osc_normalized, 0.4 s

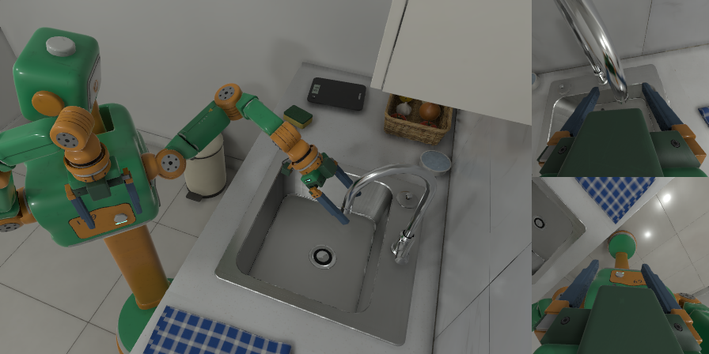R 224 45 1188, 0 0 -100, 0 -100 0, 80. L 330 545 1088, 58 49 -64, 64 -77 -1, 80. Camera 754 131 1820, -60 27 -75, 40 92 1

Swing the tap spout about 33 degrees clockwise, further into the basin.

[-0.003, -0.002, 0.001, 0.000, 0.000, 0.000, -1.00, -0.246, -0.205, 0.272, 0.000, 0.000, 0.000, -1.00]
